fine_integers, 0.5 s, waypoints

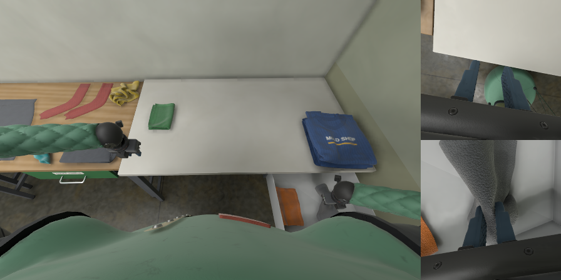R 307 -610 781, 0 -28 -96, 0 -96 28, 13. L 476 343 992, 17 0 -99, 0 -100 0, 32. Base. Head 0 58. Camera 126 -1 1674, 53 0 -85, 0 -100 0
30717,-61030,78055,28572,23,33,1342,47572,34274,99238,-31291,28,-2686,3224,0,0,0,6,10130

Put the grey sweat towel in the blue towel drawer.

30767,-54060,75908,26023,-106,28,728,47573,34295,99230,-31293,28,-2691,3224,4,0,-2,19,10126
